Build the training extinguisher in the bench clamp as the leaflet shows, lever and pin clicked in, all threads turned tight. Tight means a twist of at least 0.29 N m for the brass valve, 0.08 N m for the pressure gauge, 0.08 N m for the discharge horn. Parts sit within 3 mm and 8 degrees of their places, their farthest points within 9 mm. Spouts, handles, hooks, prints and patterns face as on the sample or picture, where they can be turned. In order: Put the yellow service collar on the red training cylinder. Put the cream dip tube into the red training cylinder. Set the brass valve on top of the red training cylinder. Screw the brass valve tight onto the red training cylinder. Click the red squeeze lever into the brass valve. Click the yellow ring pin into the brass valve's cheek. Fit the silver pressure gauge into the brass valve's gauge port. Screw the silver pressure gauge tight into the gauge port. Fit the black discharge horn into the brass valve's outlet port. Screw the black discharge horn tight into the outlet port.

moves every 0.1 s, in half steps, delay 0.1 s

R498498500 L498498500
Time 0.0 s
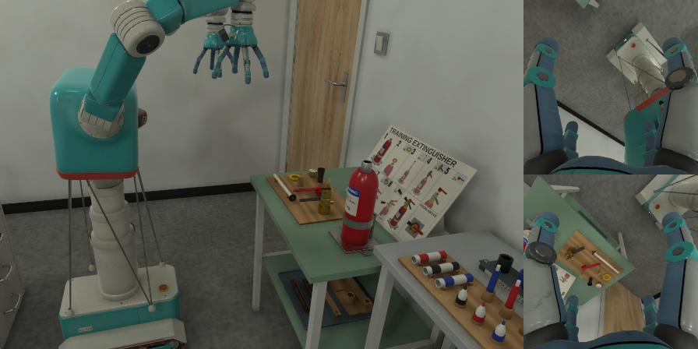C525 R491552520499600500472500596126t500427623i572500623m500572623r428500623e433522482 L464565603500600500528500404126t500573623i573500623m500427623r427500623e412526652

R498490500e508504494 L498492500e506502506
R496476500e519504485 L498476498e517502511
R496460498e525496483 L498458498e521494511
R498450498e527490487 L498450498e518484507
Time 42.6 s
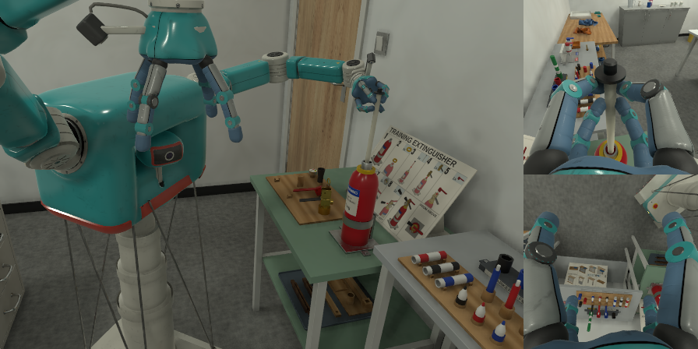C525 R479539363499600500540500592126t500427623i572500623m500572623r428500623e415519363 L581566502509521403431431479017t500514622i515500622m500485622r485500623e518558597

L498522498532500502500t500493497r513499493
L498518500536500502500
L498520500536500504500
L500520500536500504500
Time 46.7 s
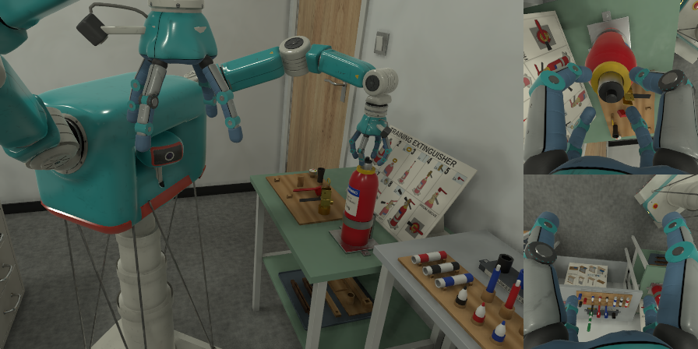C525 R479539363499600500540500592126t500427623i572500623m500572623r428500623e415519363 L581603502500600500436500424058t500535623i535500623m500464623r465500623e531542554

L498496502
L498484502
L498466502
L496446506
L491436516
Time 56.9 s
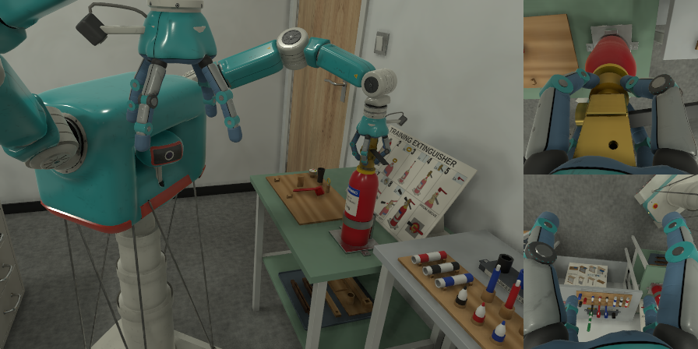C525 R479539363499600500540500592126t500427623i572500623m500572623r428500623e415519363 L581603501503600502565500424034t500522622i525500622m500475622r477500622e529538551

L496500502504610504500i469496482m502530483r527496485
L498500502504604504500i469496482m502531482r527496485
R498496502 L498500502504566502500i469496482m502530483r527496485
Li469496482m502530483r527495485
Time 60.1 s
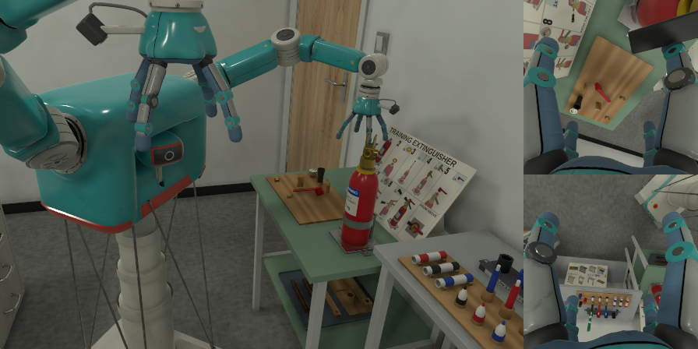C525 R479539363499600500540500592126t500427623i572500623m500572623r428500623e415519363 L589598532499600500500500400126t500572624i573500623m500427623r427500623e527540569

L550498427
L520496415
L492496412t500501499
L462496422t500502499
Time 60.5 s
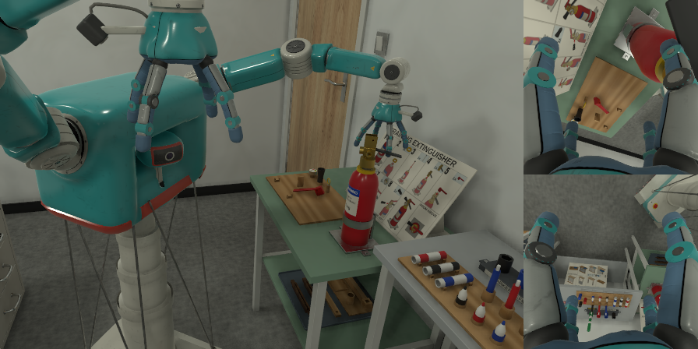C525 R479539363499600500540500592126t500427623i572500623m500572623r428500623e415519363 L593598513500600500500500400126t500570624i573500623m500427623r427500623e531544551

L437496437t500503499
L420496464
L412496492t500503499
L413496524
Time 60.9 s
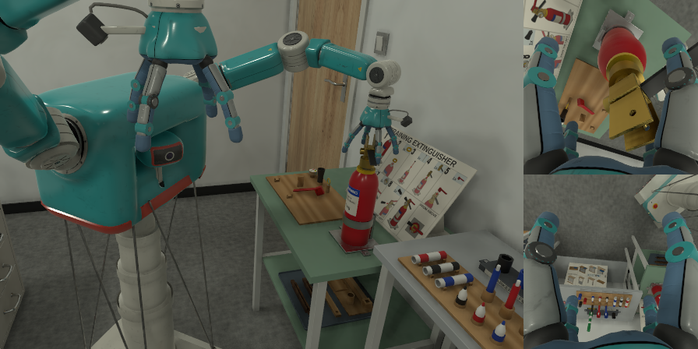C525 R479539363499600500540500592126t500427623i572500623m500572623r428500623e415519363 L576598507500600500500500400126t500573623i573500623m500427623r427500623e528537558

L422498550e468470582
L446498573
L472498585t500499500
L504500588
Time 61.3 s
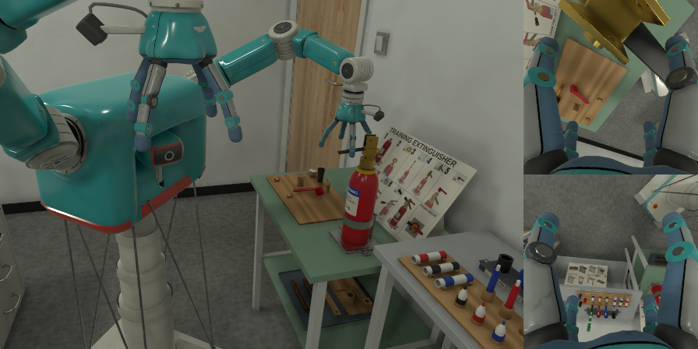C525 R479539363499600500540500592126t500427623i572500623m500572623r428500623e415519363 L567598520500600500500500400126t500575622i573500623m500427623r427500623e521533576

L532498583t500497501
L559498565
L576498542t500497501
L585498510
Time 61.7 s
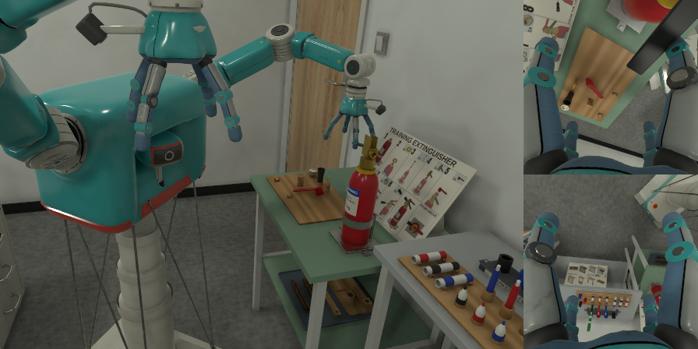C525 R479539363499600500540500592126t500427623i572500623m500572623r428500623e415519363 L581598534500600500500500400126t500573623i573500623m500427623r427500623e522537579

L585498480t500498501
L574498450
L555498431
L524496417t500501500
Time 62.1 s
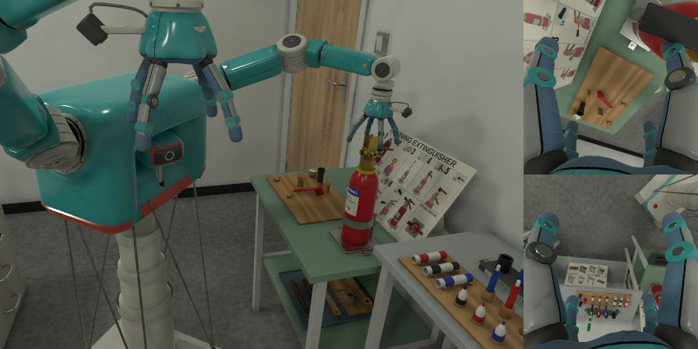C525 R479539363499600500540500592126t500427623i572500623m500572623r428500623e415519363 L594598525499600500500500400126t500570624i573500623m500427623r427500623e530544559

L496496412e507500432
L466496420t500503499
L441496435
L422496462t500503499
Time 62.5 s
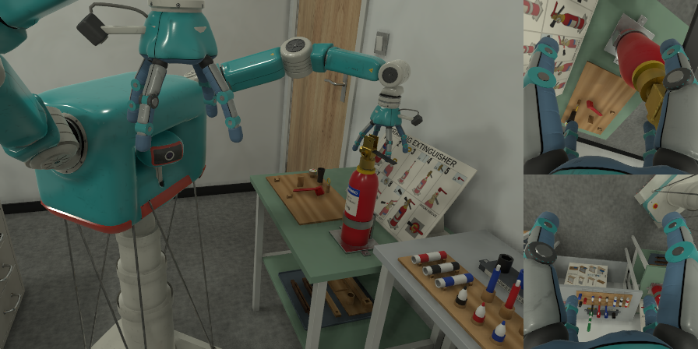C525 R479539363499600500540500592126t500427623i572500623m500572623r428500623e415519363 L588598508500600500500500400126t500571624i573500623m500427623r427500623e530541551

L411496488
L413496520t500502499
L420498546
L443498569
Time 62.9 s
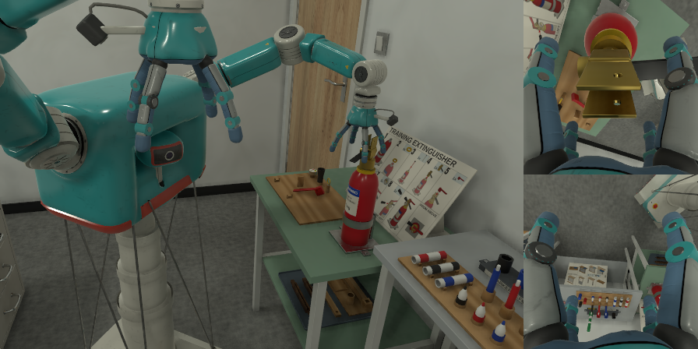C525 R479539363499600500540500592126t500427623i572500623m500572623r428500623e415519363 L569598513500600500500500400126t500575622i573500623m500427623r427500623e525534566

L468498584e468492578
L500498588t500498500e473500561
L528498585t500498501e486512543
L555498567t500497501e503516512
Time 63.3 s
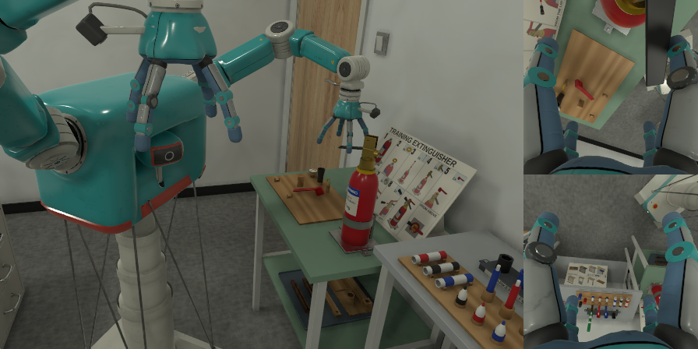C525 R479539363499600500540500592126t500427623i572500623m500572623r428500623e415519363 L570598528500600500500500400126t500574622i573500623m500427623r427500623e520534580

L574498544
L585500514
L585498486t500498501
L574498456
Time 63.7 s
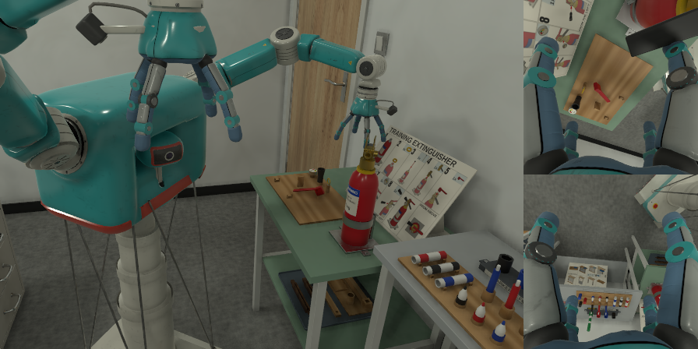C525 R479539363499600500540500592126t500427623i572500623m500572623r428500623e415519363 L590599531499600500500500400126t500572623i573500623m500427623r427500623e526539571

L557498433
L530498416t500501500
L504496414
L480496427t500502499
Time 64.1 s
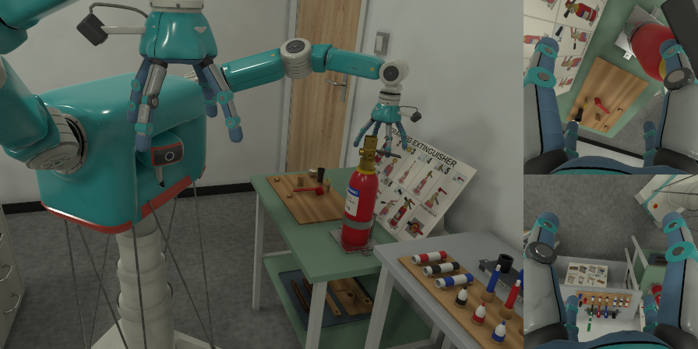C525 R479539363499600500540500592126t500427623i572500623m500572623r428500623e415519363 L595599516499600500500500400126t500571624i573500623m500427623r427500623e531545552

L467496446t500502499
L464496462t500504498
L471496477
L477496485t500505498e494484504
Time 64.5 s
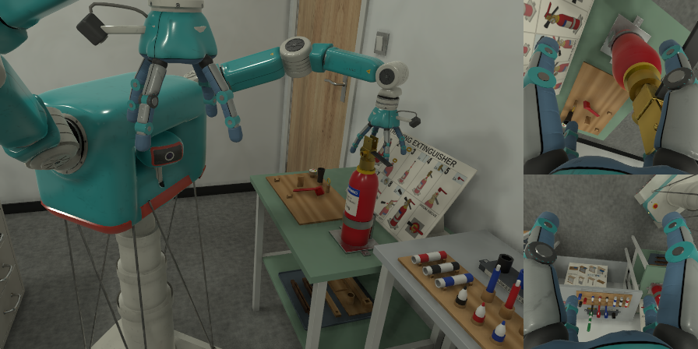C525 R479539363499600500540500592126t500427623i572500623m500572623r428500623e415519363 L589599508500600500501500400126t500569624i573500623m500427623r427500623e531542551

L482496491t500507498
L486496493t500508497
hold
Lt500508496
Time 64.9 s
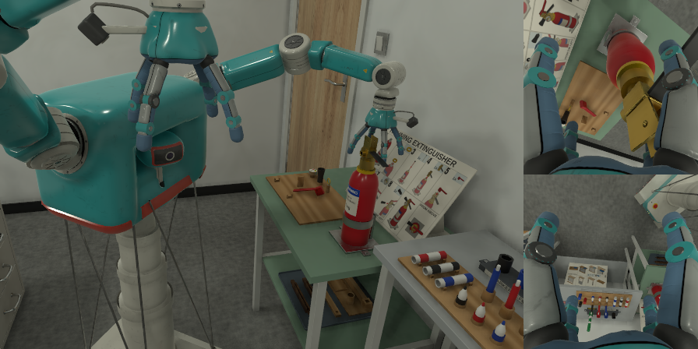C525 R479539363499600500540500592126t500427623i572500623m500572623r428500623e415519363 L588599507500600500502500400126t500570624i573500623m500427623r427500623e530540551

Lt500508496
L494494496t500502498i496500500m500504500r504500500
L504492502t500491499i488500500m500512500r512500500
L514486509t500490500i488500500r512500500
L514474509t500490499i489500499m500511499r511500499
L506460508t500493500i489500500m500510500r511500500
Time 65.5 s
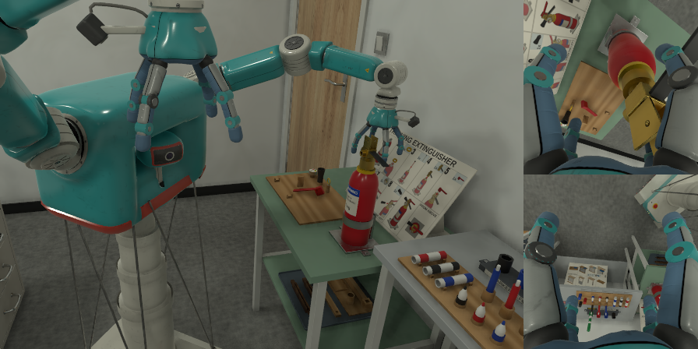C525 R479539363499600500540500592126t500427623i572500623m500572623r428500623e415519363 L590597508500600500501500400110t500562624i561500624m500438624r439500623e530541550

L500434502t500495500i489500500m500511500r511500500
L496414504t500495500i488500500m500512500r512500500
L485412523500496498500t500494500i489500500m500511500r512500500
L474426545498494496500t500493500i489500500m500511500r512500500
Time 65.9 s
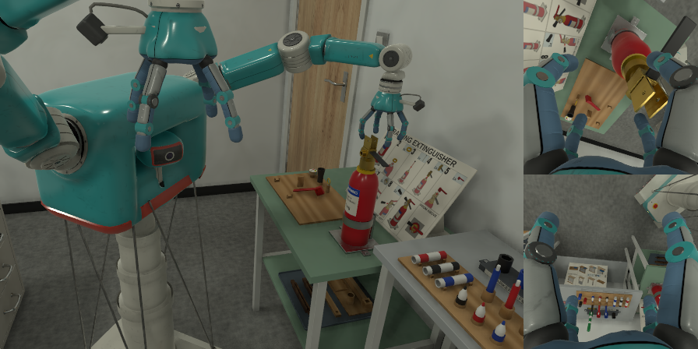C525 R479539363499600500540500592126t500427623i572500623m500572623r428500623e415519363 L590583509500600500500500400090t500554623i549500623m500451623r452500623e528536549

L462462572496490494500t500492500i488500500m500512500r512500500
L452502584496488494500t500491500i488500500m500512500r512500500
L452540580496488494500t500491500i488500500m500512500r512500500e462490616
L457566568496488494500t500490500i489500500m500511500r505500500
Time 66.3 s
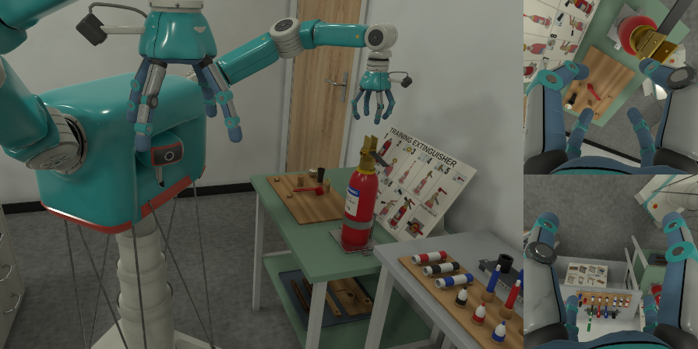C525 R479539363499600500540500592126t500427623i572500623m500572623r428500623e415519363 L582578524505600497508497400067t500545623i536500623m500464623r465500623e521530572

L461580560496488494500t500488500i494500500m500506500r505500500
L463584558496488494500t500488500i496500500m500505500r504500500
L465582558496488494500t500497499i495500499m500505499r505500499
L465582556498488494500t500492497i485500495m500516495r517500495
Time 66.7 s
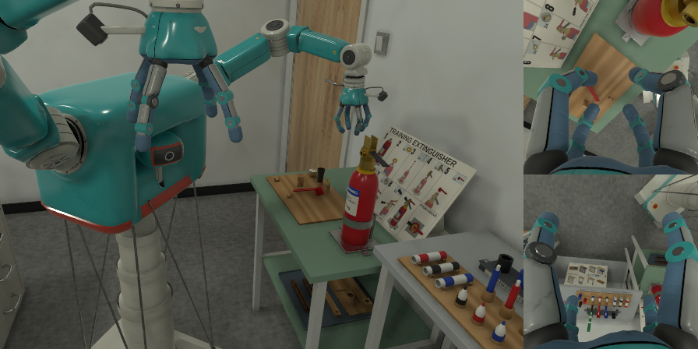C525 R479539363499600500540500592126t500427623i572500623m500572623r428500623e415519363 L574596537510599495517493402046t500531623i528500623m500472623r471500623e514535590

L465582556496488494500t500498499i497500499m500503499r503500499
L465584558496488494500t500489498i489500496m500511496r511500496
L465584558496488494500t500500501i507500502m500492502r493500502e466524548
L465584556496488494500t500500501i507500502e468528544
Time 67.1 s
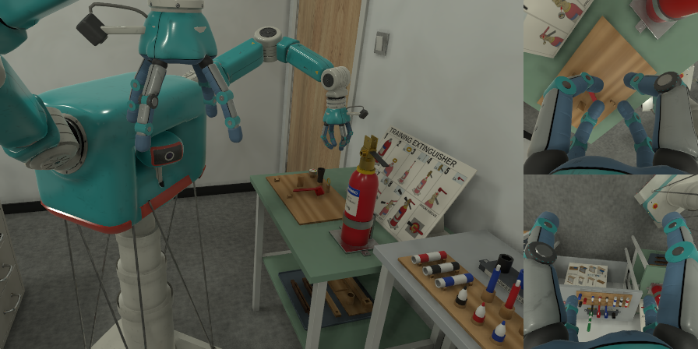C525 R479539363499600500540500592126t500427623i572500623m500572623r428500623e415519363 L567615549515599493525490404029t500525621i518500621m500482621r481500620e507541602

L467582556496488494500t500503502e468536544
L467582558498488492500e470532538
L465582558498488492500e472526531
L465580556496488494500e473524527
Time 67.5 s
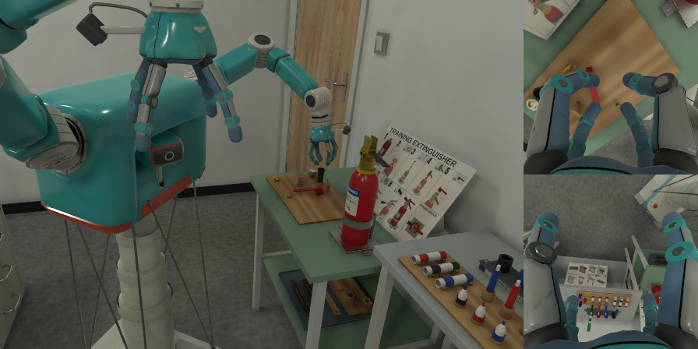C525 R479539363499600500540500592126t500427623i572500623m500572623r428500623e415519363 L560633562520598492533486407040t500527623i526500623m500474623r474500623e501548610

L467578554496488494500
L470572550496490494500
L478554537498494496500
L485534525498494496500
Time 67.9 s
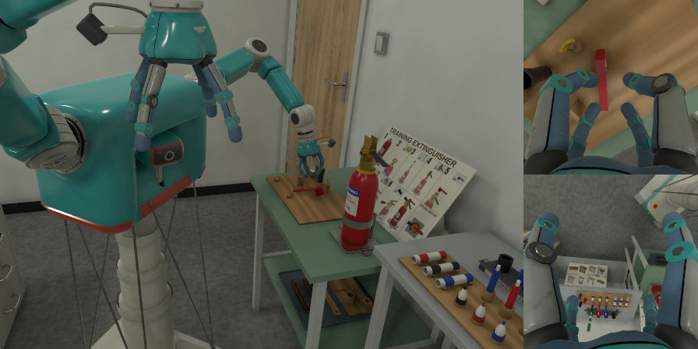C525 R479539363499600500540500592126t500427623i572500623m500572623r428500623e415519363 L554651573525596491540481411040t500527623i526500623m500473623r474500623e498552613

L491516512
hold
hold
hold
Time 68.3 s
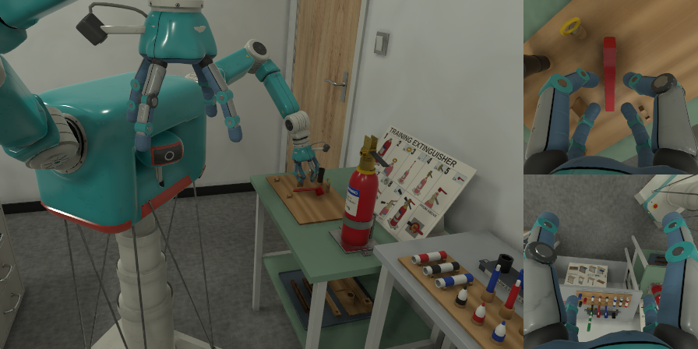C525 R479539363499600500540500592126t500427623i572500623m500572623r428500623e415519363 L552653575526596491542480411040t500527623i526500623m500473623r474500623e497552614

hold
hold
L502498500
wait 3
L502510500504500504500t500497499i497500499m500502499r502500499
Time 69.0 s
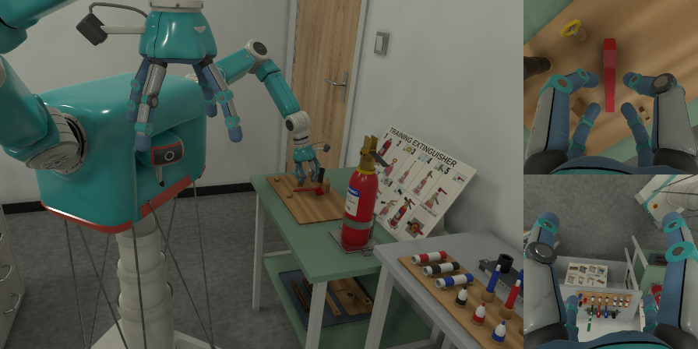C525 R479539363499600500540500592126t500427623i572500623m500572623r428500623e415519363 L553653575526596491542480411040t500527623i526500623m500473623r474500623e498552614

L504526500506500506500t500490496i487500495m500513495r513500495
L502538500t500497499i497500499m500503499r503500499
L500544502502498502500t500491496i487500495m500513495r513500495
L498534502t500503502i505500503m500496503r496500503
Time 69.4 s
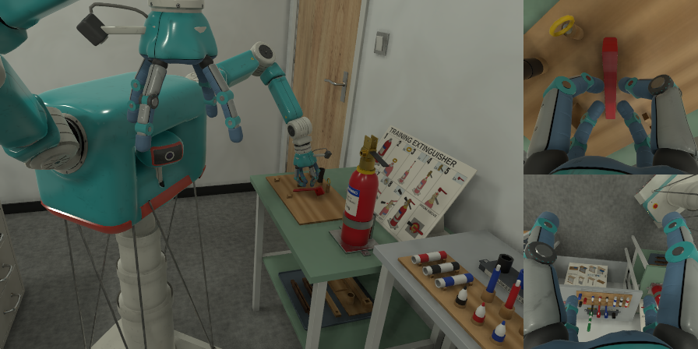C525 R479539363499600500540500592126t500427623i572500623m500572623r428500623e415519363 L553661575523597494543484411027t500520621i519500620m500480620r481500620e504555610

L498522500t500497499i495500499m500505499r505500499
Lt500505503i508500504m500493504r493500504
Li509500505m500495502r491500504
L500508502i511500505r489500505
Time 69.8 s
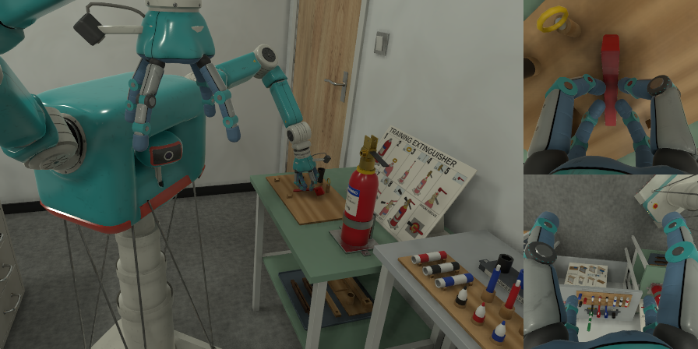C525 R478539363499600500540500592126t500427623i572500623m500572623r428500623e415519363 L553663575524597494543484411030t500522623i517500619m500479623r484500620e505556609

Li512500506r488500505
Lt500496500i506500505m500504500r495500504
L500512502t500495500i503500504r498500503
L500516502t500495500i501500503m500505500r499500503
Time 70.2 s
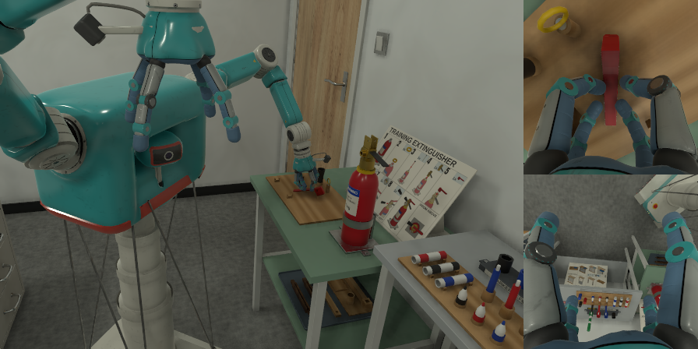C525 R478539363499600500540500592126t500427623i572500623m500572623r428500623e415519363 L553663575524597494543484411028t500520623i516500620m500479623r484500621e505556609

Lt500495500m500505500r500500503
L500518502t500495500m500505500
Lt500495500i500500503m500505500r500500502
Lt500495500m500501500r501500502
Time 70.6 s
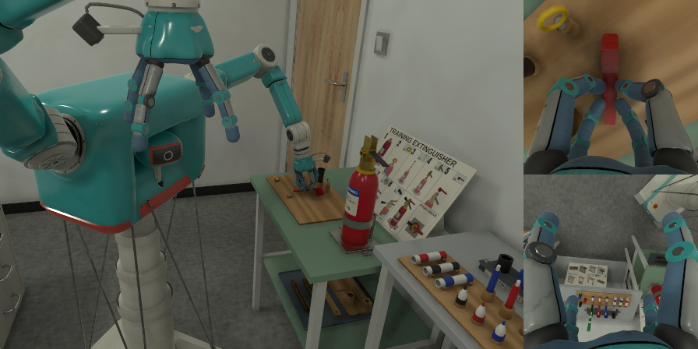C525 R478539363500600500540500592126t500427623i572500623m500572623r428500623e415519363 L553663575524597494543484411019t500515624i517500621m500483624r485500621e505556609

Lt500494500i499500502
Lt500494499m500500499r502500502
Lt500493499i503500502
L502516504t500492498r502500501
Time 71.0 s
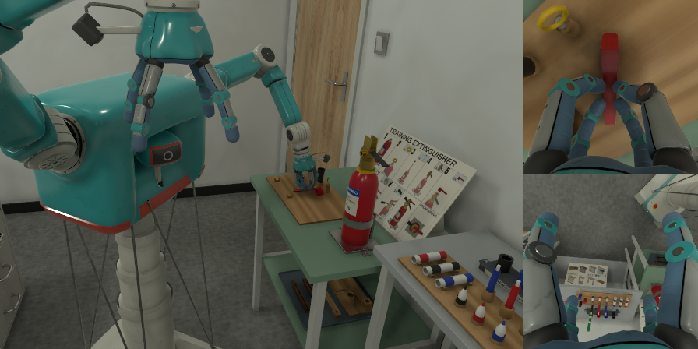C525 R478539363500600500540500592126t500427623i572500623m500572623r428500623e415519363 L553663574524597494543484411017t500512625i517500622m500482624r486500622e505556609

L502504504t500497498r503500501
L504484504t500498498r503500501
L504452498500494502500r504500500
L501422488496486504500r505500500
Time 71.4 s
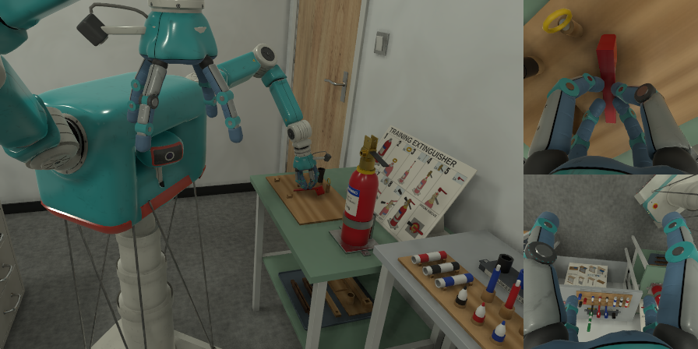C525 R479539363499600500540500592126t500427623i572500623m500572623r428500623e415519363 L554659575523597494544484412014t500510623i519500623m500482623r488500623e503554611

L503414480494476506500i501500500r505500500
L507422472492468506500r505500500
L508426470492464508500r505500500
L508424470492464508500t500499500i498500500m500502500r502500499
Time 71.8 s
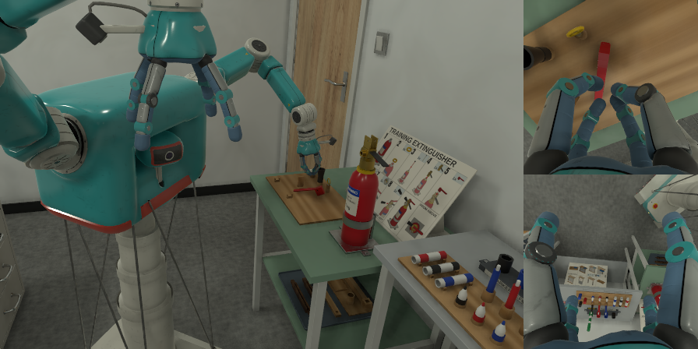C525 R479539363499600500540500592126t500427623i572500623m500572623r428500623e415519363 L555639568519598494566483427014t500510623i520500623m500483623r493500624e498551613

L508422470492464508500t500497499i494500498m500506498r505500497
L508424470492466508500t500497500i497500500m500503500r504500499
L509426472492466506500t500495500i495500500m500504500
L508426470492464506500m500503501r503500500
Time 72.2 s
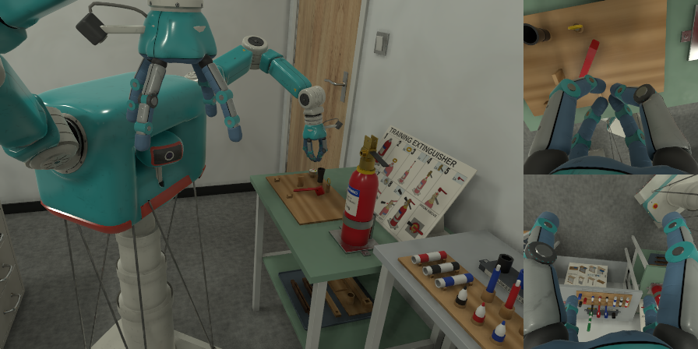C525 R479539363499600500540500592126t500427623i572500623m500572623r428500623e415519363 L557623562515599493583483447008t500508624i516500623m500487623r494500624e497548612

L507424470492464508500t500494499i496500500m500504500
L508424470492464508500t500495499i495500500m500505500
L509426472492464508500i495500500m500505500
L509426472492464508500i495500500m500505500
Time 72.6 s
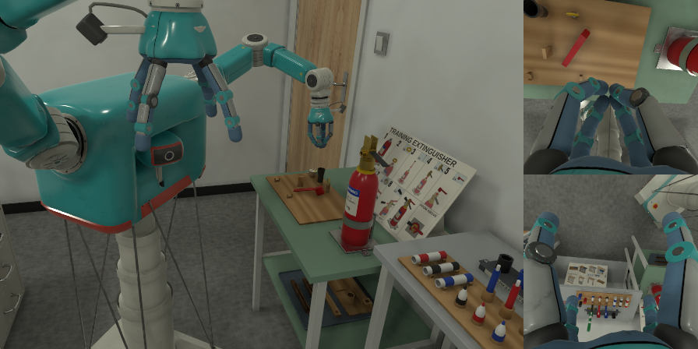C525 R479539363499600500540500592126t500427623i572500623m500572623r428500623e415519363 L558609556511599491594486470003t500507625i511500623m500490624r493500625e499546610

L507424470492466508500i495500500m500506500e513478481
L507424472494466508500i495500500m500506499
L509424472494464506500i494500499
L509426472492464506500t500495497i496500498m500506497r506500497
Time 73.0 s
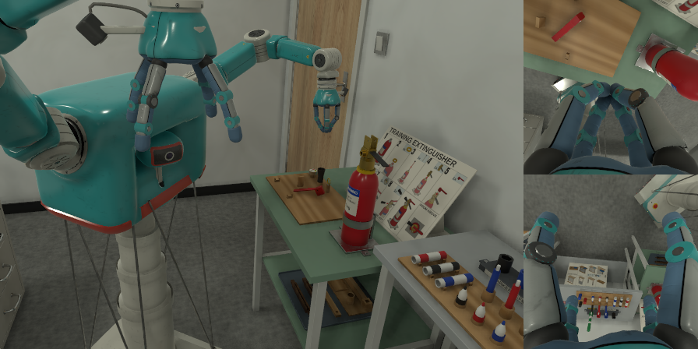C525 R479539363499600500540500592126t500427623i572500623m500572623r428500623e415519363 L560593550508599488600491496001t500507625i509500624m500492625r493500625e503541606

L508426470492464508500t500493496i494500496m500508495r509500495
L508428468492466508500i494500496
L508438464492466506500
L510450457492464506500i494500497m500508496
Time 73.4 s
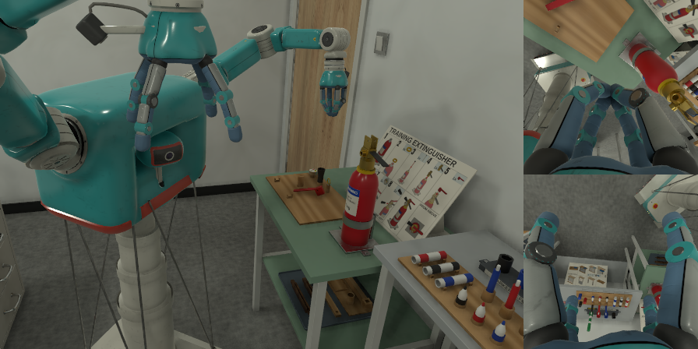C525 R479539363499600500540500592126t500427623i572500623m500572623r428500623e415519363 L562579542506599484597498522000t500506625i508500623m500493624r493500625e506537600

L513466445492464508500
L517478435492464508500r508500496e528476453
L518490427492464508500t500494496
L520496425492466506500m500507496
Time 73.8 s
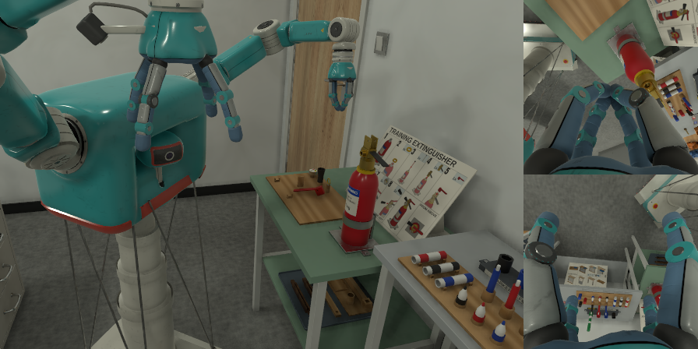C525 R479539363499600500540500592126t500427623i572500623m500572623r428500623e415519363 L565574528504598480588506548000t500506624i508500623m500493624r493500625e512532590

L520500425492466506500r507500496
L518498425492464506500t500495497
L518498425492464506500
L518498425492464506500
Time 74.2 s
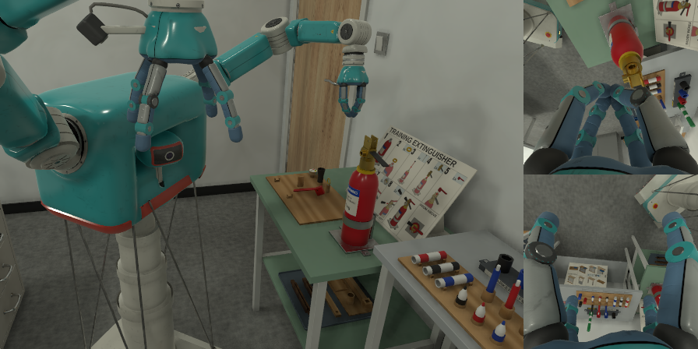C525 R479539363499600500540500592126t500427623i572500623m500572623r428500623e415519363 L570574512505597476572513568000t500507624i508500623m500493624r493500624e519531578

L518498427492466506500
L517496433492470506500t500495497
L512496449494476504500r506500496
L506496466496484502500
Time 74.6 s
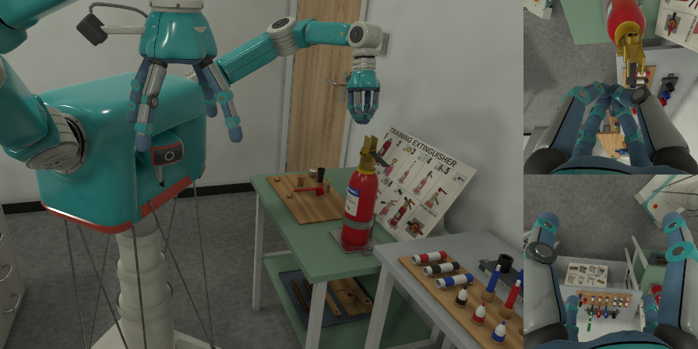C525 R479539363499600500540500592126t500427623i572500623m500572623r428500623e415519363 L573574497505596473554520582001t500507624i508500623m500493624r493500624e523530567

L503498484496492502500t500495497m500506496
hold
L498498502500500500500
Lm500506497
